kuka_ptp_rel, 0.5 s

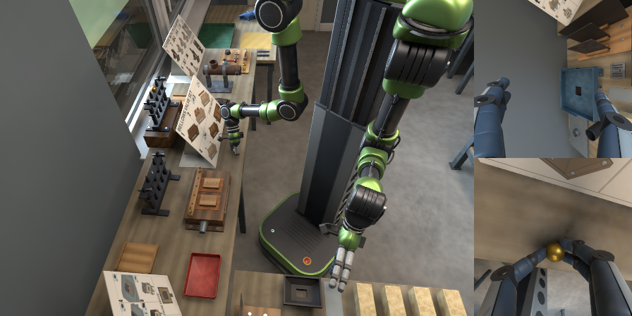R joints 74 -17 87 25 -96 43, 173 -396 22, -4 -6 -100, -51 -86 7, 18, tips 0 -17 144, 12 18 146, -12 19 147. L joints 21 -15 131 4 -100 3, 469 358 335, 78 28 -56, -50 -27 -83, 126, tips 0 75 145, 12 -74 147, -12 -74 147. Torso joints 832. Base. Camera 826 420 1214, -40 -50 -77, -73 68 -6

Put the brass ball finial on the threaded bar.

R: PTP_REL {A1 -1.04, A2 -1.99, A3 8.63, A4 0.36, A5 -5.76, A6 2.22}
R: GRIP(3.5)
R: SET_thumb({thumb_x 0.0, thumb_y 3.0, thumb_z -1.4})
R: SET_index({index_x 0.0, index_y -2.2, index_z -1.2})
R: SET_middle({middle_x 0.0, middle_y -3.0, middle_z -2.1})
